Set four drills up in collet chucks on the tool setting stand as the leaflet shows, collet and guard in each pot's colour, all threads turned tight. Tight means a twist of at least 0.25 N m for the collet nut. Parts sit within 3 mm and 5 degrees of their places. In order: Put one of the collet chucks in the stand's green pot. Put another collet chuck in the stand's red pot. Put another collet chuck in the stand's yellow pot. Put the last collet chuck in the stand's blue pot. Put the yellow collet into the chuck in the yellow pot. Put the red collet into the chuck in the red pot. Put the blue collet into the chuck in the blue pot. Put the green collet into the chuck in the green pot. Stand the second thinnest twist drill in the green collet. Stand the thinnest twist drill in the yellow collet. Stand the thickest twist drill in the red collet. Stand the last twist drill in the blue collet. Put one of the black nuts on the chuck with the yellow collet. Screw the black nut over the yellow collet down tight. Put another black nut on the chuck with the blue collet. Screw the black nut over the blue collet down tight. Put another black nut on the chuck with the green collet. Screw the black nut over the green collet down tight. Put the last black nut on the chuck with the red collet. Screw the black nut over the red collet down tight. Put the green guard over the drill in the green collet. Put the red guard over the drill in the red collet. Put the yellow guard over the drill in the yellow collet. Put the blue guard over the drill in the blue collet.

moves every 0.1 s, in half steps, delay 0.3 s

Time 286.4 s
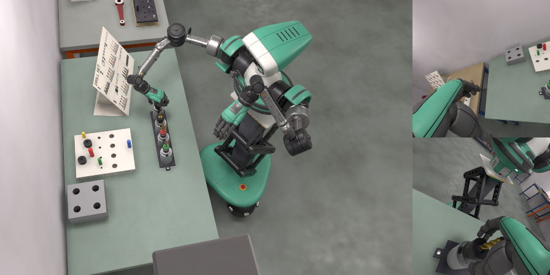C558 R463922561501600499600499508051t515514624i524580625m506579625r490540566l479540559e484859622 L541822465499600500574501567096t515512623i521394624m504394625r487393622l472396602e615834456

R500498500501392502500e499474482
R498498501501390502500e504464495 Le501500502
R499498503501390502500
R501498502501390502500
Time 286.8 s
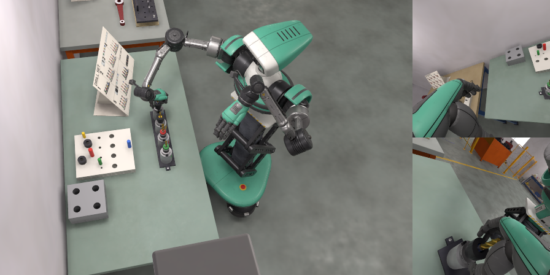C558 R463923561501600499562500579051t515514624i524580625m506579625r490540566l479540559e482857612 L541822465499600500574501567096t515512623i521394624m504394625r487393622l472396602e615833456

R500498500500390500500
R500500500500392500500
R500500500498392501500
R501498502498392501500
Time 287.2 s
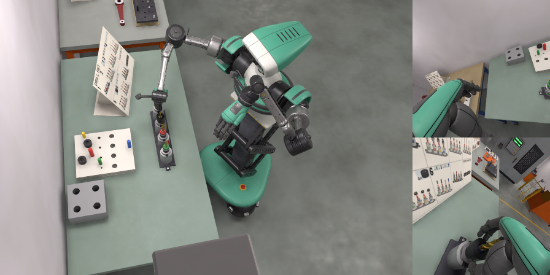C558 R463922561501600500483500599051t515514624i524580625m506579625r490540566l479540559e483852615 L541822465499600500574501567096t515512623i521394624m504394625r487393622l472396602e615833456

R503500501498390501500
R502500499498390501500
R500498500498390501500
R499498503498400501500
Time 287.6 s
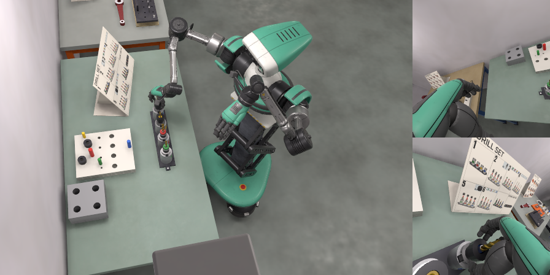C558 R463922561501600500416501555051t515514624i524580625m506579625r490540566l479540559e487853630 L541822465499600501574501567096t515512623i521394624m504394625r487393622l472396602e615833456

R499500503498418501500
R500500500498446501500
R499498498496476500500
R499500498497494499500
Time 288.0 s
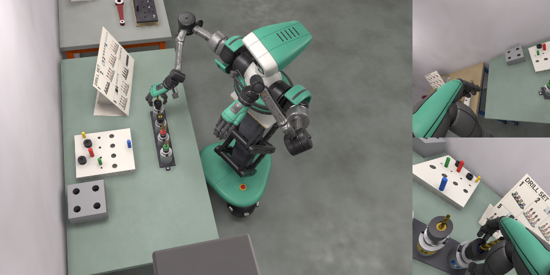C558 R463922561501600501402501478051t515514624i524580625m506579625r490540566l479540559e499864651 L541822466499600501574501567096t515512623i521394624m504394625r487393622l472396602e615833456

R500500500
hold
R501500502
R501504502
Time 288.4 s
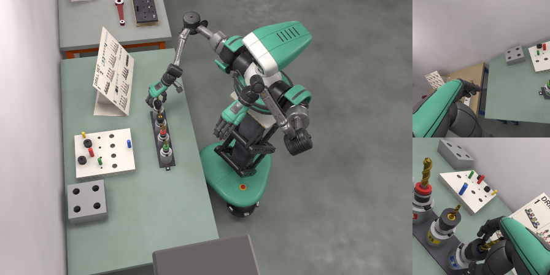C558 R463922561500600500411500454051t515514624i524580625m506579625r490540566l479540559e504868656 L541822465499600500574501567096t515512623i521394624m504394625r487393622l472396602e615833456

Rt500505500i500495500m501495500
R500502500
Rt500505500i500495500
Rt499504500i500495500m500495500
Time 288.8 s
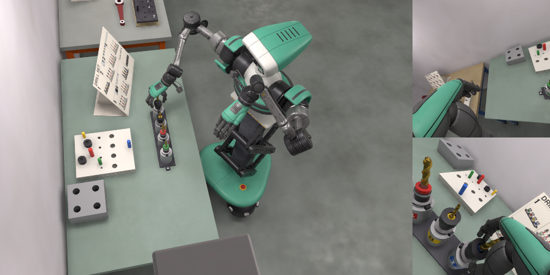C558 R463923562500600500411500455051t515514624i524580625m506579625r490540566l479540559e504868657 L541822466499600500574501567096t515512623i521394624m504394625r487393622l472396602e615833456

Rt499504500i500495500
Rt500504500i500495500m500495500
Rt500501500i499499500m499500500
Rt501516497i499492499m499493498r500500499l500500499
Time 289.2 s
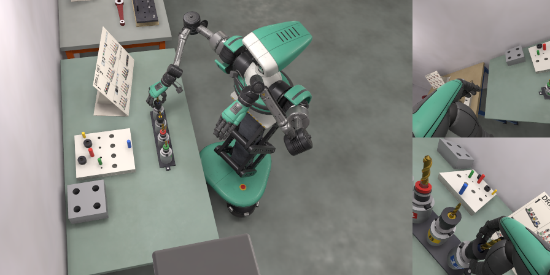C558 R463923562500600500411500455041t515519624i524574625m507574625r490540566l479540559e504868657 L541822465499600500574501567096t515512623i521394624m504394625r487393622l472396602e615833456

Rt503532490i498485496m499486495r500500497l500500497
Rt504543483i497478493m500480492
R500500500500510500500t504541483i497479493m500481492r500500497
R500500500500528500500t504542482i497477492m499479491r500500497l501501498
R500500500500542500500l501501498
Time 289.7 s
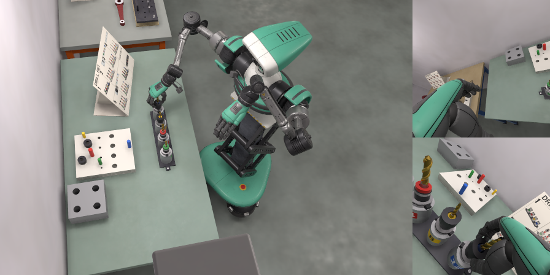C558 R463923562500600500411500455034t515522624i524571626m506570625r490540564l478540557e504868657 L541822465499600500574501567096t515512623i521394624m504394625r487393622l472396602e615833456

R500502500500546500500r500500497l501501498
R500502500500546500500r500500497l500500498
R498502501500546500500
R498502501502544499500r500501497l500500498
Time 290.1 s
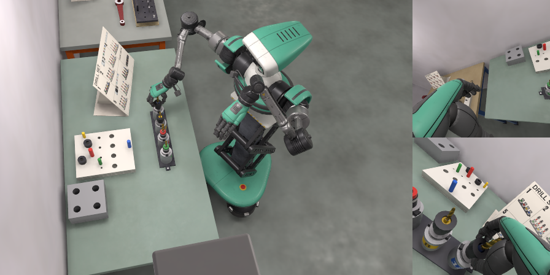C558 R463923561500600500403500476033t514523624i524571625m505570625r490540561l479541555e501866654 L541822465499600500574501567096t515512623i521394624m504394625r487393622l472396602e615833456

R500502500502544499500
R500502500502546499500
R500502500500546500500t507542482m501479492r500501499l500501499
R501502502500546500500
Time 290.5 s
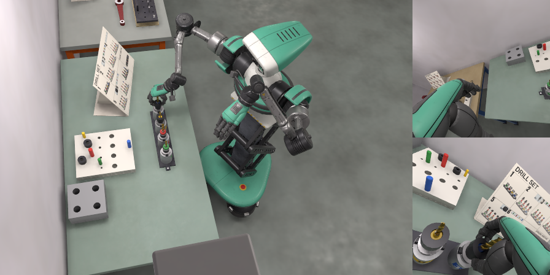C558 R463923561500600500400500510033t513522624i524570625m504570625r490541558l479541552e494861645 L541822465499600500574501567096t515512623i521394624m504394625r487393622l472396602e615833456

R501502502502546499500
R501502502502542499500t510542482r499501499
R501502502500534500500
R501502502500528500500e492492474
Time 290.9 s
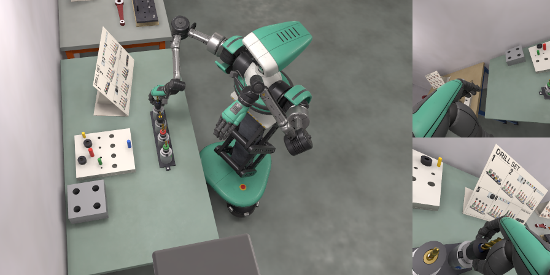C558 R463923561500600499410500543033t511523624i525570625m506570625r490542556l478542551e489858636 L541822465499600500574501567096t515512623i521394624m504394625r487393622l472396602e615833456

R501502502500526500500t514542482i496478493m499478490r500501500
R502502503500524500500
R502502503502522499500
R501502502501520497500t516542482m499477491
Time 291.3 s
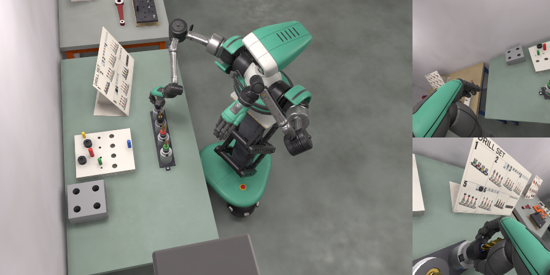C558 R463923561500600500423500563032t508523624i525569625m507571625r490542556l478542551e486856629 L541822465499600500574501567096t515512623i521394624m504394625r487393622l472396602e615833456

R501502502499516498500
R502502503500512500500t518542482
R501502502500508500500
R501502502t519543481i495478492m497477490
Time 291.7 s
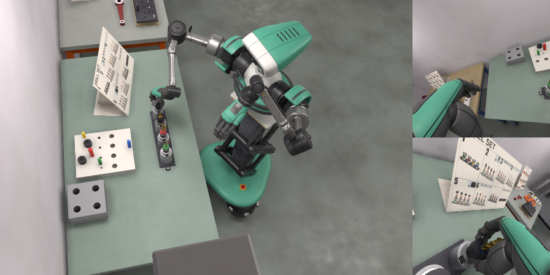C558 R463923561500600500433500574032t508523624i526569625m508571625r490543556l478542551e485855625 L541822465499600500574501567096t515512623i521394624m504394625r487393622l472396602e615833456

hold
Rt520543481m497476490
Rt511523494i497489497m499487496
Rt499500500i500500501m501500500
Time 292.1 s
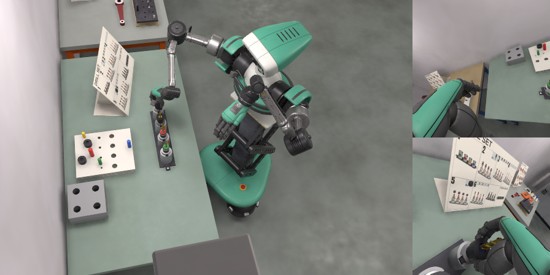C558 R463923561500600500435500576032t509523624i526569625m508571625r490543556l478542551e485855624 L541822465499600500574501567096t515512623i521394624m504394625r487393622l472396602e615833456

Rt498500500i500501500m501501500
Rt498499500i500501500m501502500
Rt499499499i500502499m501502500
Rt500499499i500502500m501503500
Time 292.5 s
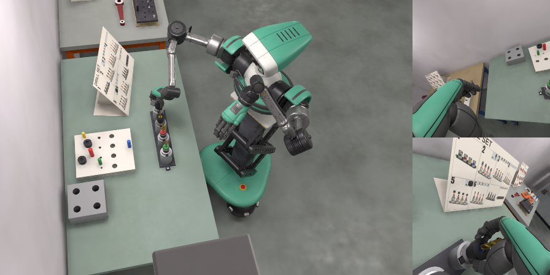C558 R463923561500600500435500576036t509521624i527570626m507572625r490543556l478542551e485855624 L541822465499600500574501567096t515512623i521394624m504394625r487393622l472396602e615833456

Rt503492500i499509500m500507500r500498503l501498502
Rt505492500i498509500m499509500r500497504l501497503
Rt505494501i498506500m499505500r500498506l500498505
Rt504499501i498502500m499501500
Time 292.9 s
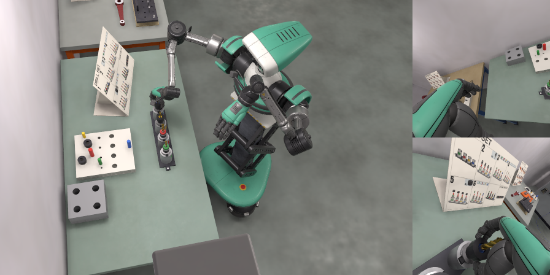C558 R463924562500600500436500577040t508519623i527572625m508575625r490543556l478542551e485856624 L541822465499600500574501567096t515512623i521394624m504394625r487393622l472396602e615833456

Rr500500503l500500503
Rr500500502
Rr500500502l501500502
Rr500500502
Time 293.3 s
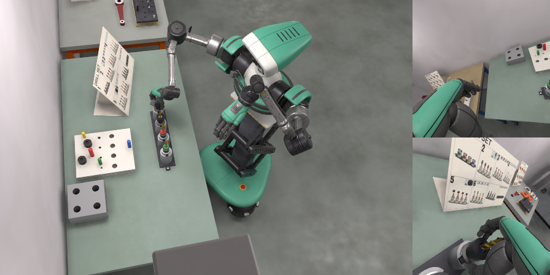C558 R463924561500600500436500577054t514512624i524580625m507581626r490540562l478539556e485856624 L541822465499600500574501567096t515512623i521394624m504394625r487393622l472396602e615833456

Rr500500502l501500502
R500490500r500500502
R500474500l500500501
R502456499
R501444502
R500438500
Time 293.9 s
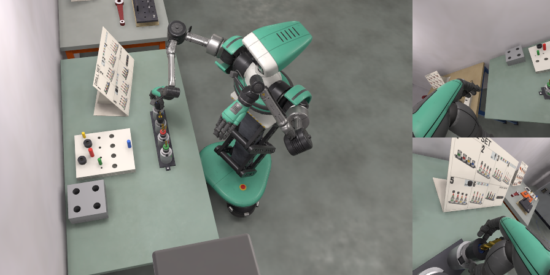C558 R463922561500600500436500577053t515513625i524580625m507581626r490540566l479539559e485855624 L541822465499600500574501567096t515512623i521394624m504394625r487393622l472396602e615833456

R500438500e506476506
R500440500e506470503
R500440500e507468501
R500448500e506474499
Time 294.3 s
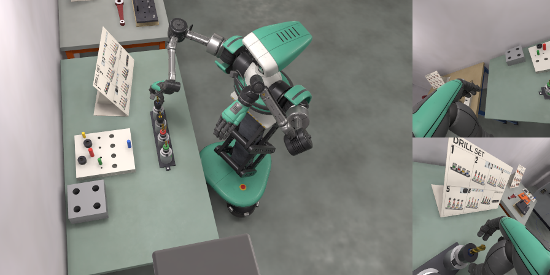C558 R463910561500600500436500577053t515513625i524580625m507581626r490540566l479539560e485853626 L541822465499600500574501567096t515512623i521394624m504394625r487393622l472396602e615833456

R500460500e506476499
R500474500
hold
R500498500
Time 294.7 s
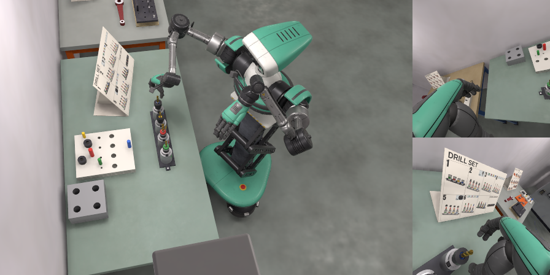C558 R463898562500600500436500577053t515513625i524580625m507581626r490540566l479539560e487846626 L541822465499600500574501567096t515512623i521394624m504394625r487393622l472396602e615833456

hold
hold
B501500503
B504498513
B508496527
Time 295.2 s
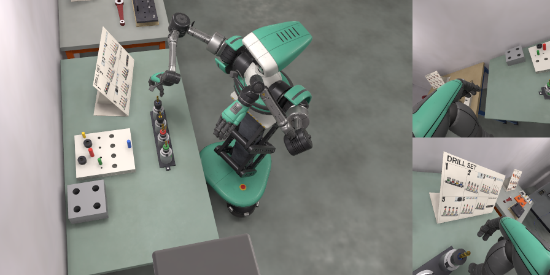C558 R463896561500600500436500577053t515513625i524580625m507581626r490540566l479539560e488844626 L541822465499600500574501567096t515512623i521394624m504394625r487393622l472396602e615833456

B511494541
B515492553
B518490562
B520490568
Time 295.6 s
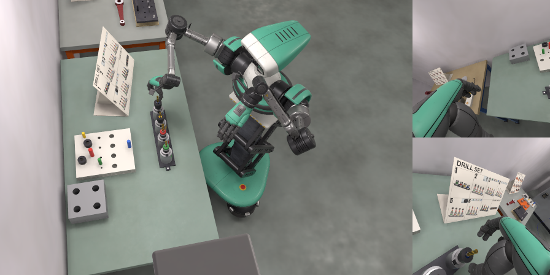C558 R462895553500600500432500573053t515513625i524580625m507581626r490540566l479539560e483844621 L545822462499600500570501571096t515512623i521394624m504394625r487393622l472396602e618833456

B521490572
B521490573
B520490570
B518491564
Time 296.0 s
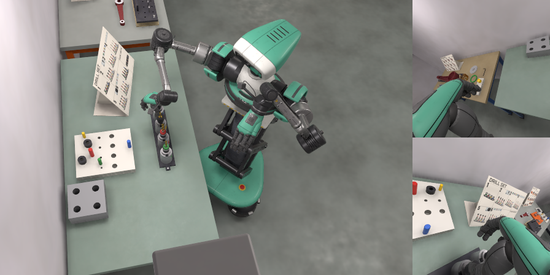C558 R458896525500600500419500558053t515513625i524580625m507581626r490540566l479539560e467844597 L557822451499600500555501583096t515512623i521394624m504394625r487393622l472396602e630833460

B516492556
B513493545
B509495532
B504497517
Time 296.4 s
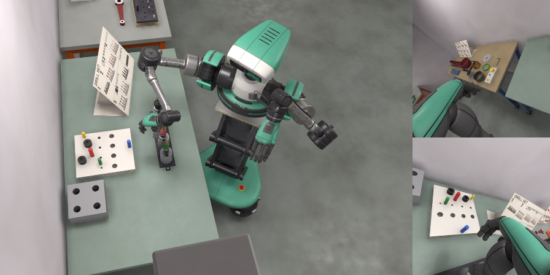C558 R460896494500600500409500541053t515513625i524580625m507581626r490540566l479539560e455844566 L572822442499600500537500593096t515512623i521394624m504394625r487393622l472396602e642833466

hold
hold
hold
hold
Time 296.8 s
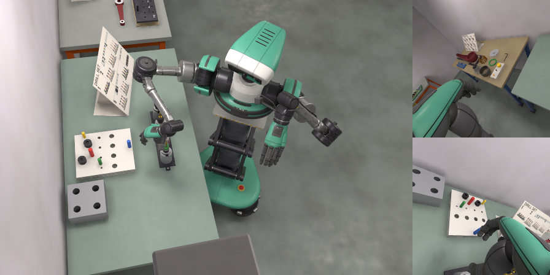C558 R463896482500600500406500533053t515513625i524580625m507581626r490540566l479539560e451844551 L579822439499600500530500596096t515512623i521394624m504394625r487393622l472396602e648833470

hold
hold
hold
hold
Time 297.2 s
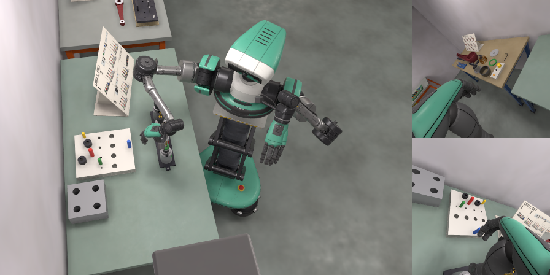C558 R463896483500600500406500533053t515513625i524580625m507581626r490540566l479539560e451844551 L579822440499600500530501596096t515512623i521394624m504394625r487393622l472396602e648833470

R480506502500496500500
R457516501500492500500
R432524502500490500500
R414530502500488500500
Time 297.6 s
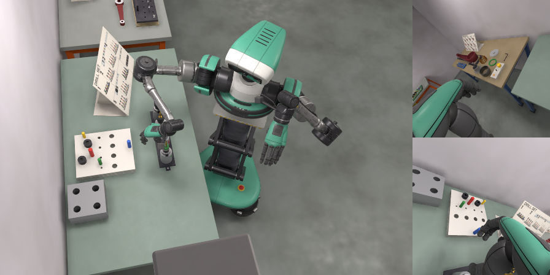C558 R463896483500600500406500533053t515513625i524580625m507581626r490540566l479539560e451844551 L579822440499600500530501596096t515512623i521394624m504394625r487393622l472396602e648833470

R406532505500486500500
R405532503498484501500
R405532503498484501500
R405534503499484503500
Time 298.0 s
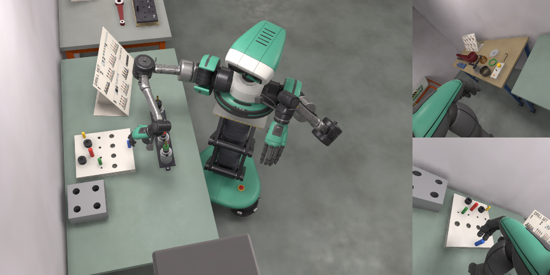C558 R447902483501600501403500525053t515513625i524580625m507581626r490540566l479539560e449849558 L579822440499600500530501595096t515512623i521394624m504394625r487393622l472396602e648833470

R402532502499484503500
R402532502498484501500
R403534504498484501500
R403534504498484501500
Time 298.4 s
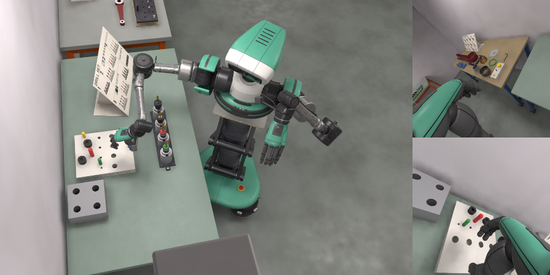C558 R426909483500600501401500513053t515513625i524580625m507581626r490540566l479539560e447855565 L579822440499600500530501595096t515512623i521394624m504394625r487393622l472396602e648833470

R404532501498484501500
R404532501499486503500
R404532501499486503500
R405530503498484501500
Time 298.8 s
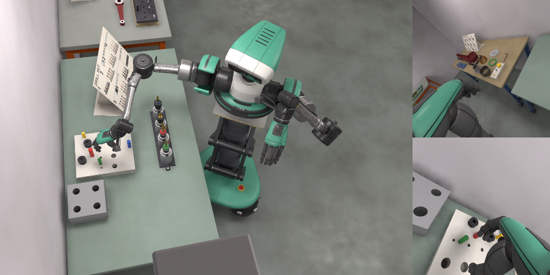C558 R405916484501600501400501501053t515513625i524580625m507581626r490540566l479539560e447859568 L579822440499600500530501595096t515512623i521394624m504394625r487393622l472396602e648833470

R413528501498486501500
R425524501497488504500
R443518500497490504500
R461512499498494501500
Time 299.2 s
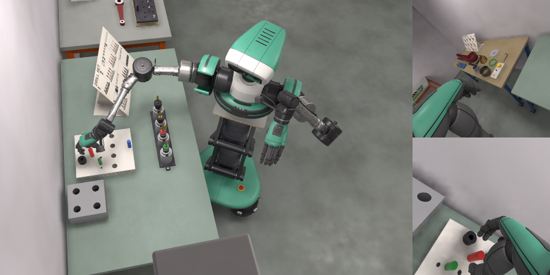C558 R384923484501600501401501490053t515513625i524580625m507581626r490540566l479539560e447859563 L579822440499600500530501595096t515512623i521394624m504394625r487393622l472396602e648833470

R480504497498496501500
hold
hold
R500500500
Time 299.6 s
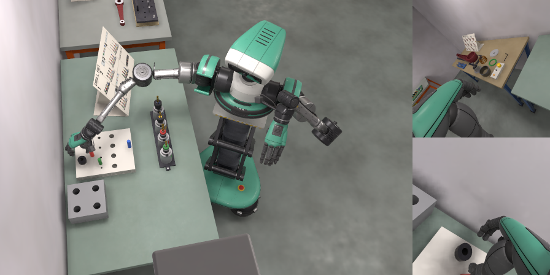C558 R373927484501600500401501484053t515513625i524580625m507581626r490540566l479539560e447861556 L579822440499600500530501596096t515512623i521394624m504394625r487393622l472396602e648833470

R500502500
R500512496
R502526492
R502544495
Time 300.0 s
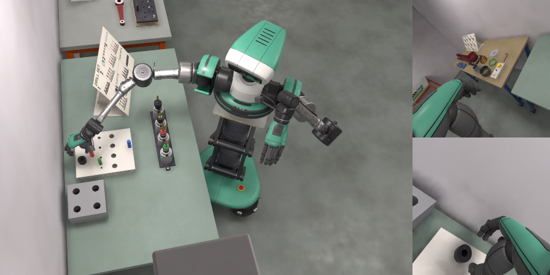C558 R373927484500600500401500483053t515513625i524580625m507581626r490540566l479539560e447861556 L579822440499600500530501595096t515512623i521394624m504394625r487393622l472396602e648833470

R501554497
R500552500
R501542502
R501530502
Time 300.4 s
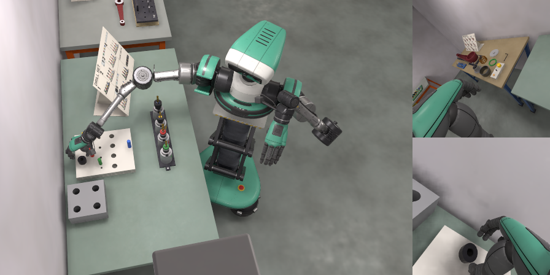C558 R373935483500600500401500483053t515513625i524580625m507581626r490540566l479539560e448863553 L579822440499600500530501595096t515512623i521394624m504394625r487393622l472396602e648833470

R500522500
R500512500
hold
hold
